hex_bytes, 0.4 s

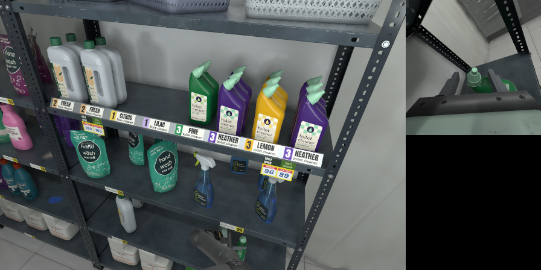R 224 1047 722, 94 29 18, -1 56 -83, 62. Base. Camera 1240, 2 54 84, 100 -3 0

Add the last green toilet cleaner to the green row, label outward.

8047FC7FD800800800FF9800800800
